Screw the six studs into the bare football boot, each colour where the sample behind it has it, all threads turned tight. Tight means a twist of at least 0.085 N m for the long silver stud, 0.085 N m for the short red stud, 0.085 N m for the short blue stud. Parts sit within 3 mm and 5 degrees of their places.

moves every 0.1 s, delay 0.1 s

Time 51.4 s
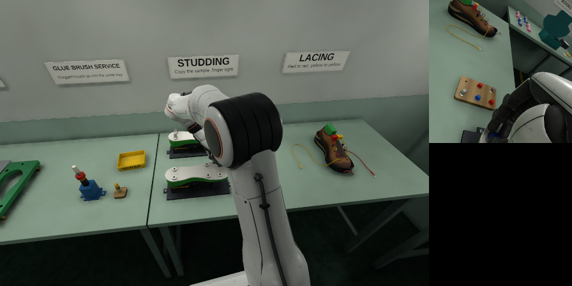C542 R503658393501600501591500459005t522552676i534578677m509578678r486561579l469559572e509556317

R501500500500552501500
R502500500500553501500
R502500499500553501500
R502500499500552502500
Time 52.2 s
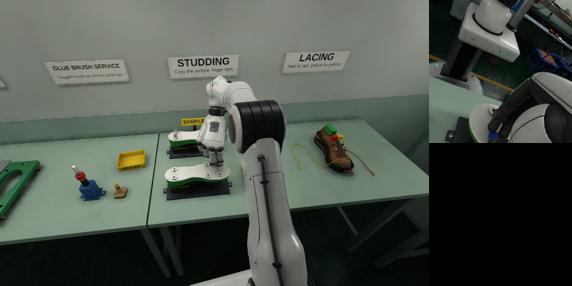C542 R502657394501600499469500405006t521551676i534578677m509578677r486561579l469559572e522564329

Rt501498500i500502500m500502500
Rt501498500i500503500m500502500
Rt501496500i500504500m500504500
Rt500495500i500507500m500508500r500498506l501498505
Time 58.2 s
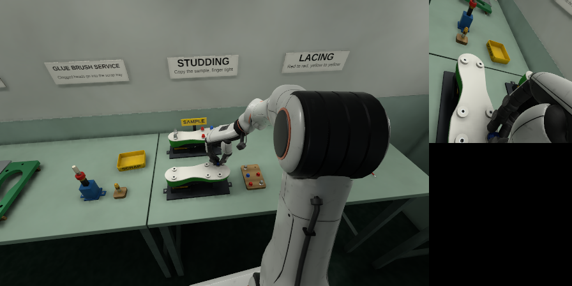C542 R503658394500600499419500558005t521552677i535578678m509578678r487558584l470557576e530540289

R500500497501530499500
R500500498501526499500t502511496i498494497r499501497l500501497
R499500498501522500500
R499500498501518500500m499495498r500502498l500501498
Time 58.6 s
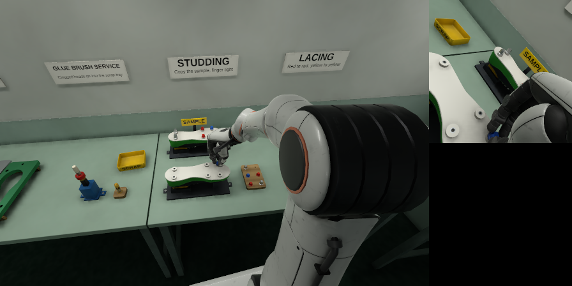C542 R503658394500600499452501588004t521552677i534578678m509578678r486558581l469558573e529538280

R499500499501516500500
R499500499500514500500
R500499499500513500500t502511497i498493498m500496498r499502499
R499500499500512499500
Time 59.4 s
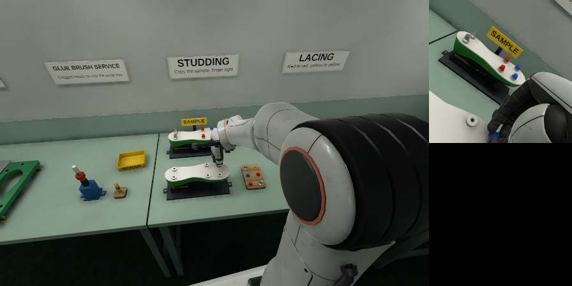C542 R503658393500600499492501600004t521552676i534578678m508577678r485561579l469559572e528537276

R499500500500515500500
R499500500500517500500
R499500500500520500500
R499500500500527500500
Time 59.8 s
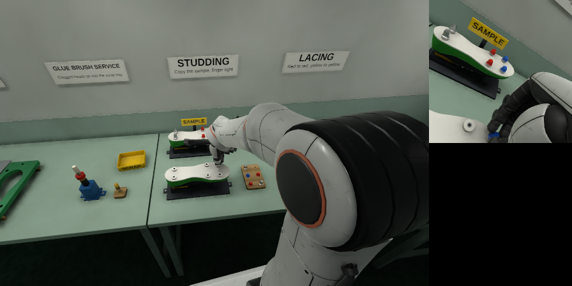C542 R503658394500600499516501599004t521552676i534578678m508577678r485561579l469559572e527538277

R499500500500534500500
R499500500500539499500
R499500500500544499500
R499500501500548499500
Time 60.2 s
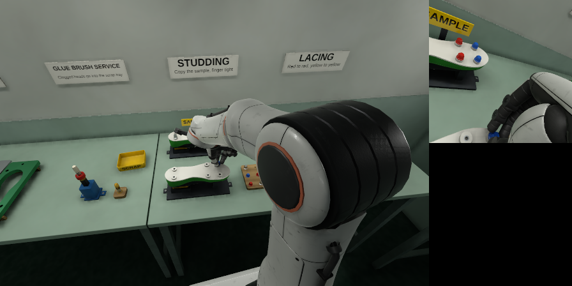C542 R503658394500600500564500577004t521552676i534578678m508577678r485561579l469559572e521540287

R499500501500551500500
R500500501500552500500
R500500500499553500500
R500500500499554500500
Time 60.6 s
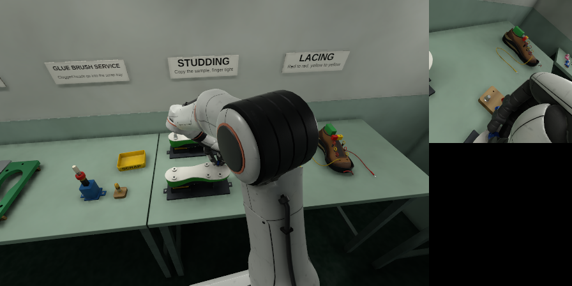C542 R503658394500600501599500511004t521552676i534578678m508577678r485561579l469559572e511548305

R501500501499553500500
R501500500499554500500
R502500500500553501500
R502500500500552501500
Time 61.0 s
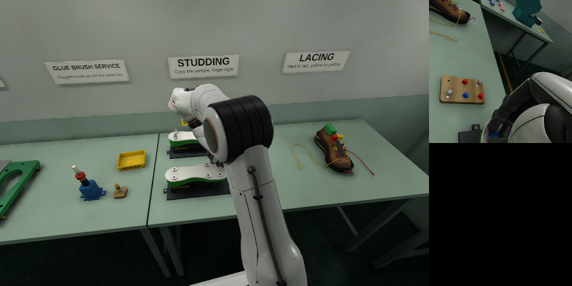C542 R503658394501600500577499436004t521552676i534578678m508577678r485561579l469559572e509560322

R502500500500553501500
R502500500500553501500
R502500499500551501500
R502500499500547501500t501507498i498494498m500497499
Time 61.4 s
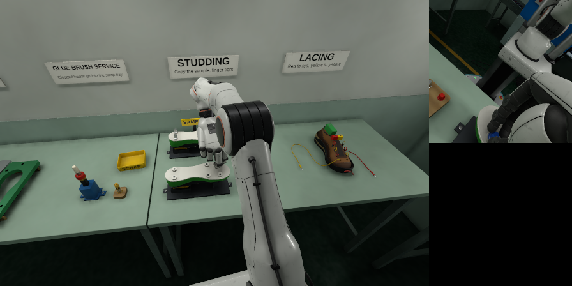C542 R502658394501600500508500400004t522552676i534578678m508577678r485561579l469559572e517565330

R502500499500537501500t500502500i500498500m500499500
R502500499501525501500t500499500i500501500m500501500
R502500499501513500500t500499500i500502500m500502500
Rt501499500i500503500m500503500
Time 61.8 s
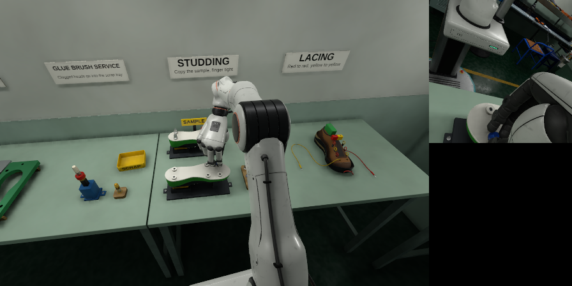C542 R503658394500600499461500408006t521550677i534578678m508578678r485561579l469559572e523563329

Rt501498500i500503500m500503500
Rt501494500i500508500m500508500r500499502l500499502
Rt500493500i500508500m500508500r500498506l500499504
Rt500497500i500506500r500498505l501497508
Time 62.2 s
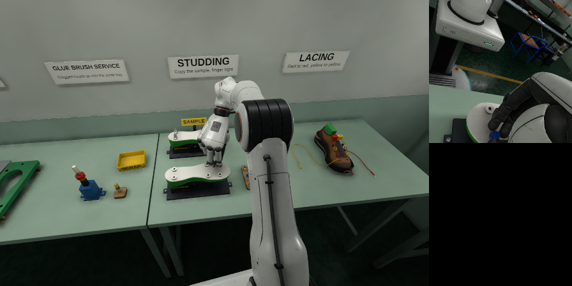C542 R503658394501600500460500409017t522546677i534585678m508584678r485560580l468559573e523563329

Rr500498509l501499506
R500499499500498501500i499500500r500500506l501499503
R500499499500488500500r500501505l501500502
R500500499500476500500r500500503l501500502
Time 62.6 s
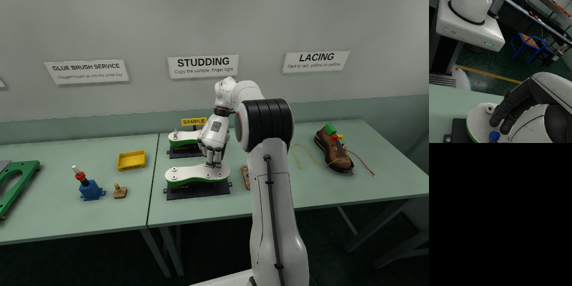C542 R503658394500600500462500407022t522545677i534588678m508588678r486558589l469557580e522564329

R499500499500463500500l500500502
R500499499500453499500r500499502l500500502
R499499499500448499500r500499502l500500502
R499499499500446499500l501500502
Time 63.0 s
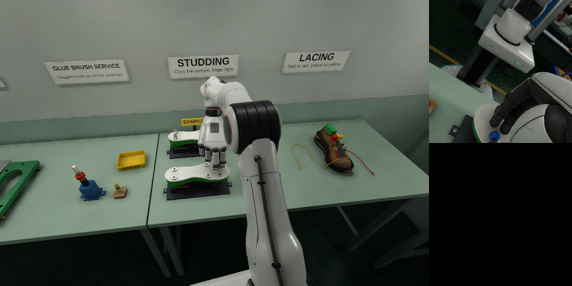C542 R503658394499600500520501402022t522545677i533588678m508588678r486558592l469556582e514564328

R500499499500446498500
R500499499500447498500l501499501
R500498499500447499500
R500498499500447499500
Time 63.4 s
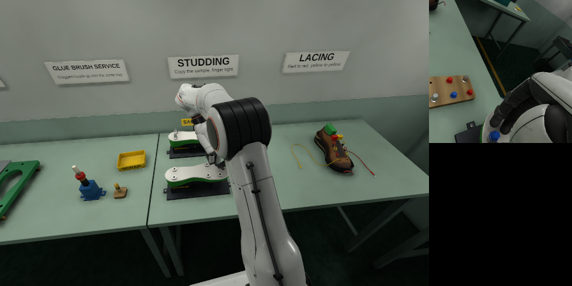C542 R503658394499600500585501447022t522545677i533588678m508588678r486557594l470556584e509555316

R500498499501447499500
R500498499501447499500
R501498498501447500500
R501498498501447500500
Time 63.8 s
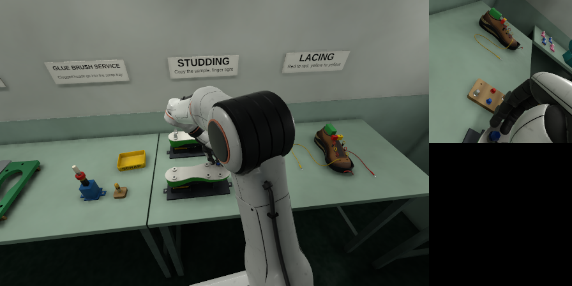C542 R503658394500600499597500524022t522545677i533588678m508588678r486557594l470556584e514544298

R501498498501449500500
R500498498501452500500
R500498498501459501500
R501498498502464501500
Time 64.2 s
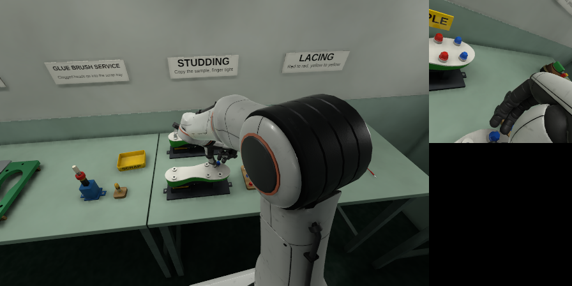C542 R503658394501600498555501584022t522545677i533588678m508588678r486557594l470556584e524539283

R501498499501467501500
R501499499501473501500
R501498500501478501500
R501498499501481501500
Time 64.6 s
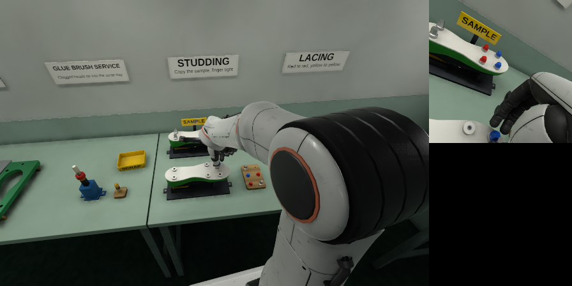C542 R503658393501600499513501599022t522545677i533588678m508588678r486557594l470556584e527538277

R501498500501484501500
R501499500501487501500
R502499500500488501500
R502499499500488501500
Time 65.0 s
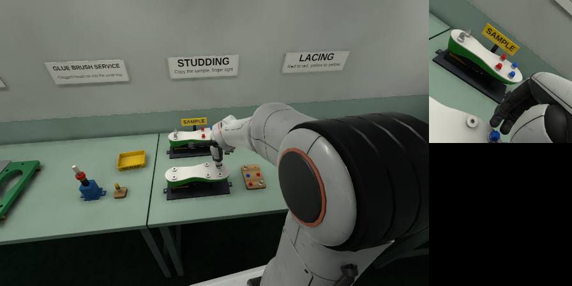C542 R503658393501600500489500599022t522545677i533588678m508588678r486557594l470556584e528537277

R501500500500488501500
R501500500500488500500
R500499499500487500500
R500499499500486500500
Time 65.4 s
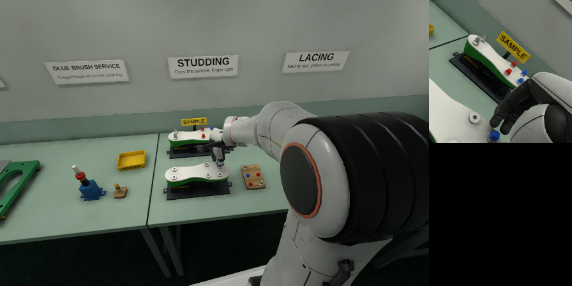C542 R503658393501600499471501596022t522545677i533588678m508588678r486557594l470556584e529538278

R500499500500484500500
R501499500500483501500
R501499500500479501500
R501499500500476501500
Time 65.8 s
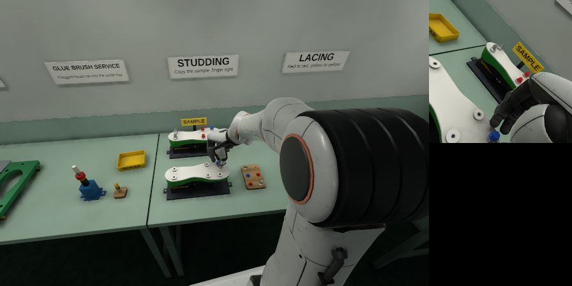C542 R503658393501600500448500586022t522545677i533588678m508588678r486557594l470556584e530538282

R501500500500473501500
R501500499499466500500
R501500499499460500500t500501500i500498500
R501501500499457500500t500505500i500494500m500495500
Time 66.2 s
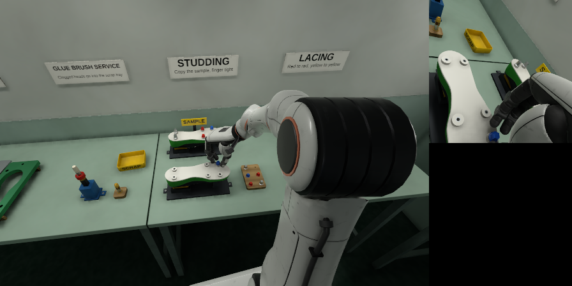C542 R502657394501600501415500553022t522545677i533588678m508588678r486557594l470556584e531541294

R501501500499453500500
R502501499498458500500t500505500i500494500m500495500
R502500499498470500500t499500500i500494500m500495500
R501500499498482500500i500494500m501495500
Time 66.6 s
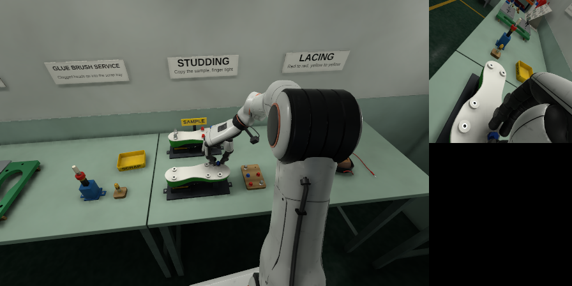C542 R503658394500600502400500493011t522549677i533581679m508583678r486557594l470556584e532548309

Ri500498499m501495500
Rm500495500
Rm500495500
Rt501505499i500495499m500499499r500500499
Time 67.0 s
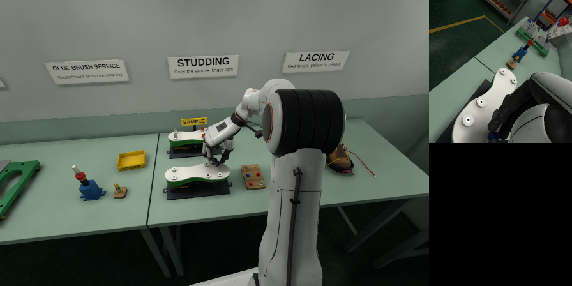C542 R503658394500600500402500482009t521548677i534579678m509578679r486557594l470556584e532549312

R502500499500506500500t501509498i499493499m500497498r500500496l500500497
R502500498500517500500t501512497i499492498m499496497l501501496
R501499498500531500500m499495497r500500496
R501499498500544499500t502510497m499494497r500500496l501501496
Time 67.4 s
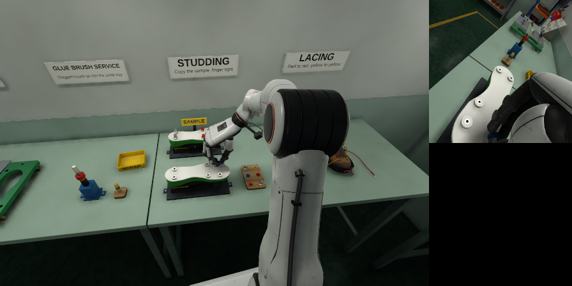C542 R503658394500600500400500500005t520551676i534577678m509578678r486557590l470556581e532546305

R501499498501547499500i498494498r500500496
R501499497502545500500t503510497r500501496l501501497
R501500497502541500500m500495498r500501496l500501497
R500499497501535500500
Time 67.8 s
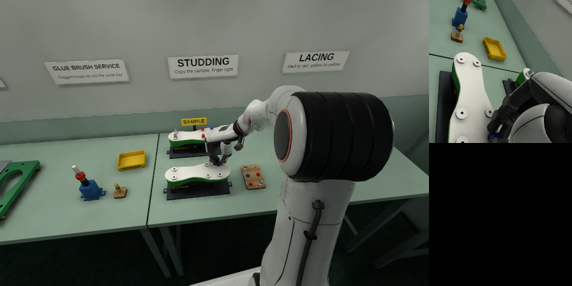C542 R503658394500600499422500562005t520551676i534577678m508577678r486557585l470557577e530540288

R500500497501529499500i498493497r500501496l500501497
R500500498501524499500
R500500498501520499500
R500500498501518500500m500496498r499502498l500501498
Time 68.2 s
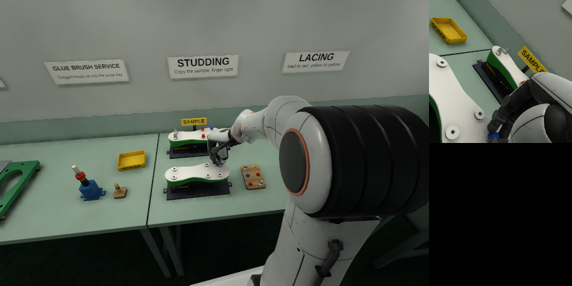C542 R503658394500600499454501589005t521551676i534577678m509577678r486558581l469559574e529538280

R500500498500515500500
R499500499500513499500
R499499499500512499500
R499499499500512500500
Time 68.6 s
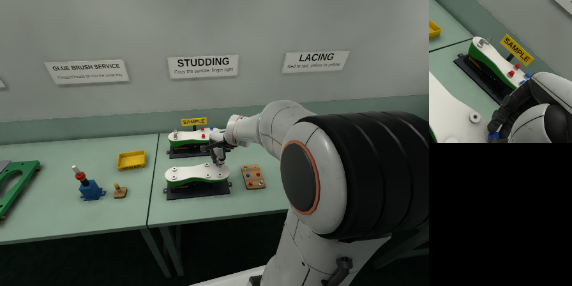C542 R503658393500600500474501597005t521551676i534577678m509577678r486560580l469560572e529537277

R499500499500513500500
R499499499500513500500
R499499499500513500500
R499500499500514500500
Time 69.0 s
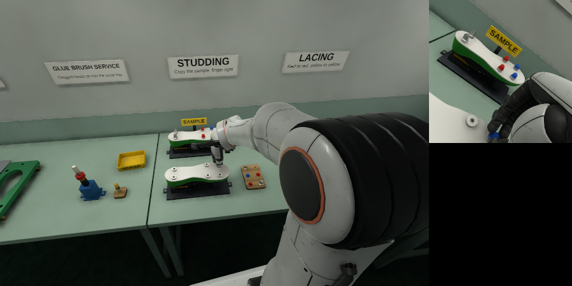C542 R503658393500600499493501600005t520551676i534577678m509577678r486560580l469560572e528537276

R499500499500516500500
R499500499500518500500
R499500499500522500500
R499500499500529500500
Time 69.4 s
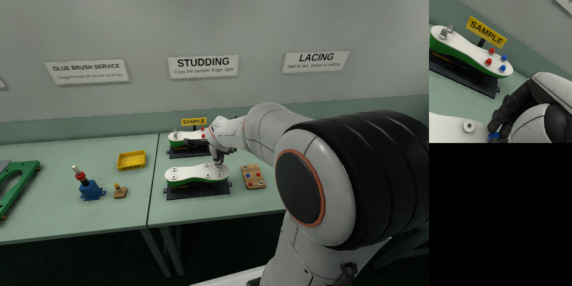C542 R503658393500600499519501598005t520551676i534577678m509577678r486560580l469560572e527538278

R499499500500535499500
R498499500500541499500
R498500501500545500500
R499500501500548500500
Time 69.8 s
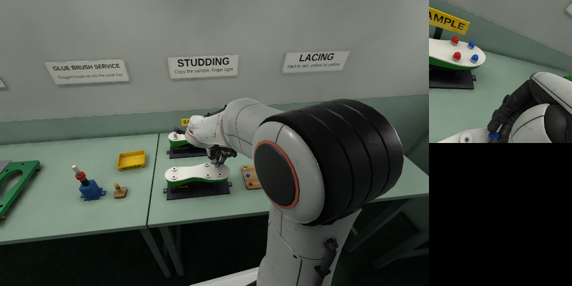C542 R503658394500600500568500573005t520551676i534577678m509578678r486560580l469560572e520540288

R499500500499551499500
R499500500499553499500
R500500500499553500500
R500500500500553500500
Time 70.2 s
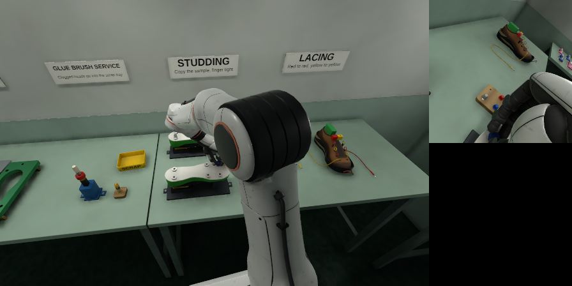C542 R503658394500600500600500506005t521551676i534577678m509577678r486560580l469560572e511549306

R500500500500554500500
R501500500499554501500
R502500499499554501500i498491497m500496498r500501499
R501500499500553501500
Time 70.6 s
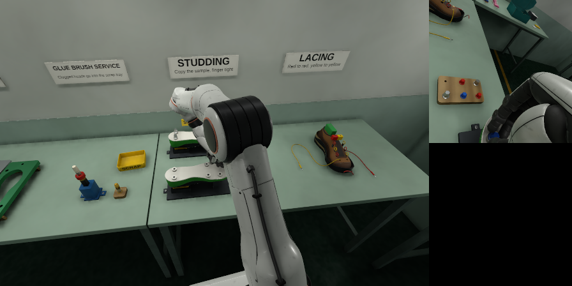C542 R503658394501600500573500432005t521551676i534577678m509577678r486560580l469560572e510561323

R501500499500553501500
R502500499500552501500
R502500499500551501500
R502500499500546501500t502506498i499496498m500498499
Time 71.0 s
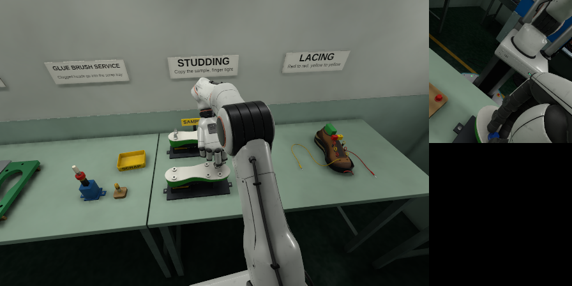C542 R502658394501600500503500400005t521551676i534577678m509577678r486561579l469560572e518565330

R503499499500534501500t500501500i500499500m500500501
R502499499501521501500t500499500i500501500m500501500
Rt501499500i500502500m500502500
Rt501498500i500503500m500502500
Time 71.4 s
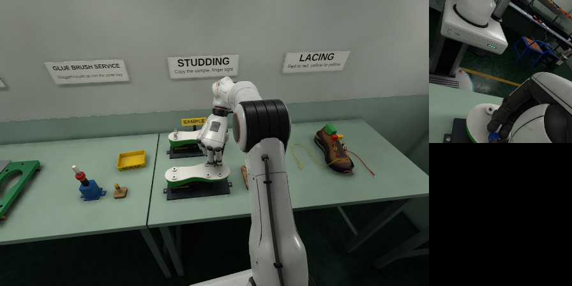C542 R503658394501600499460500408007t519549676i534577678m509578678r486561579l469560572e522563329

Rt501498500i500503500m500503500
Rt501494500i500510500m500510500r500498503l500499502
Rt501496500i499508500m500508500r500497509l501497508
Rt501498500r500499507l501498505
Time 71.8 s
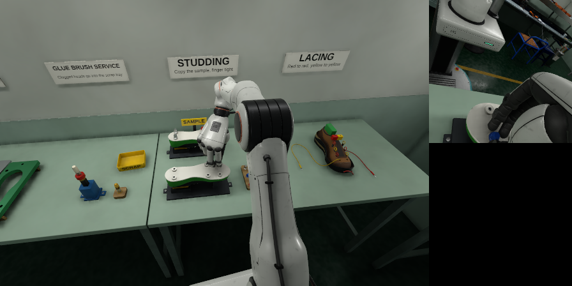C542 R503658394500600500460500408019t521545676i534585678m509585678r486559581l469559573e523563329

Rt500501500m500501500r500499504l502496505
R501500499500496500500r500500503l501498504
R501500499500486500500l501498504
R500499499500473500500r500500503
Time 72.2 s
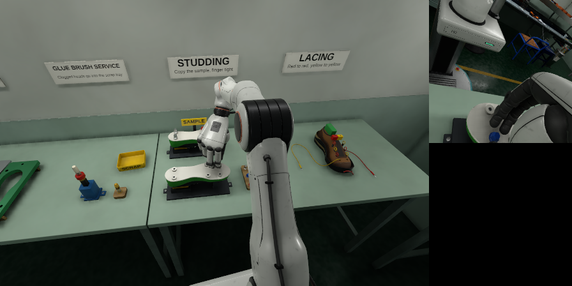C542 R503658394500600500465500406022t521545676i533588678m509588678r486558588l470555581e521564329

R499499500500460500500r500500503l500500502
R499500500500450499500r500500503
R499500500500446499500r500500503l500501502
R499499499500446499500r500499502
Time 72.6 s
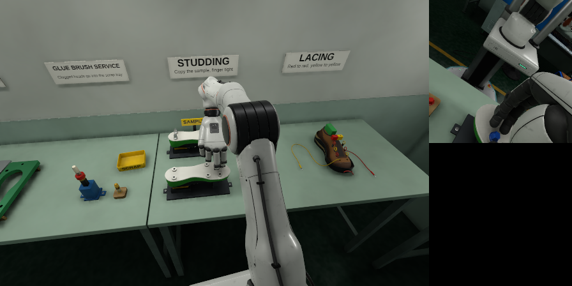C542 R503658394499600500527501404022t521545676i533588678m509588678r486558592l470555583e513564327

R500498498500445498500
R500498499500444498500
R500498499500445498500
R500498499500446499500
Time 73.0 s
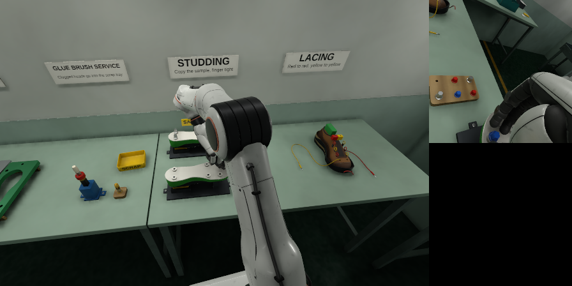C542 R503658394499600500589501454022t521545676i533588678m509588678r486557594l470555584e509554314

R500498499501445499500
R501498499501446500500
R501498498501447500500
R501498498501448500500t500503500i500496500m500496500
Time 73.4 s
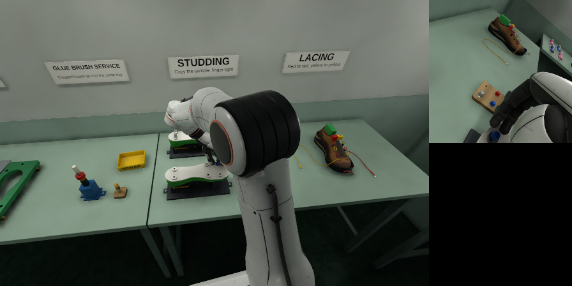C542 R503658394500600499594501534022t521545676i533588678m509588678r486557594l470555584e516543296

R500498498501449500500t500505500i500495500m500494500
R500498498501453501500i500495500
R501498498501463501500t500504500i500494500m500494500
R501498498502476501500t500504500i500495500m500494500
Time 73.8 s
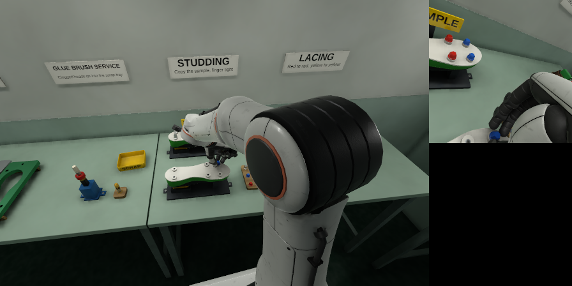C542 R503658394501600498548501588012t521549676i533583678m509582678r486557594l470555584e524538282

R500498499502488501500t500504500i500494500m500494500
Rt500501500i500498499m500498499
Rt500505498i499496498m500497497r500500498l501500499
Rt501509497i499495498m499496497r500500496l501501496
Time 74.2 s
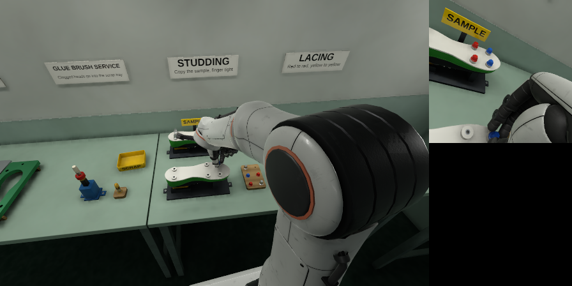C542 R503658394500600500534500594008t521551677i534580679m509579679r486557594l470555584e526538279

R500499499500503500500t501511496i499494498m499494497r500500496
R500499499500512500500t501511497m499493497r500500496l501501496
R500499500500523500500t501507498i499496499m500495498r500500496l501501497
R500499500500535500500r500500496l501501497
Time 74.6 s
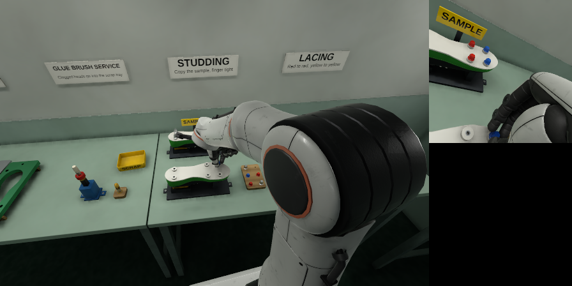C542 R503658394500600500545500589006t521552676i534579678m508579678r486557589l470556580e524538282

R500500501500545500500t501509497i499495498m500494497r500501496l500501497
R500500501500550500500t501511497i498494498r500501496l500500497
R500500500499552500500r500501496l500501497
R500500500499553500500t502511497r499501496l500501497
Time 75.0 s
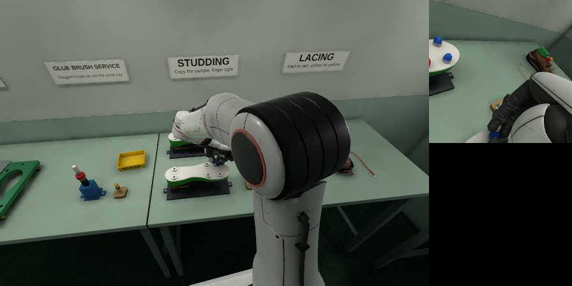C542 R503658394500600501591500542006t521551676i534578678m509579678r486558584l470557576e514544297

R500500500499554500500i499495498
R501500500499555500500r499502498l500501498
R501500500499554500500
R501500500499554501500
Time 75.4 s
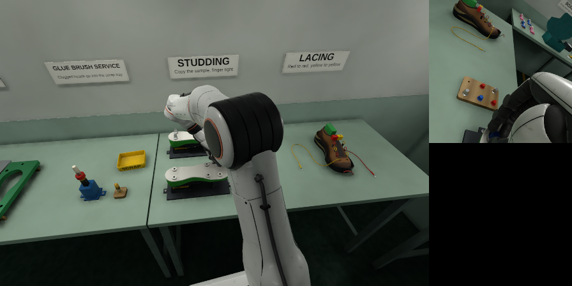C542 R503658394501600501592500462006t521552676i534579678m509579678r486559580l469559573e508556316

R502500500499555501500r500502499
R502500499500555501500
R502500499500555501500
R502500499500554502500
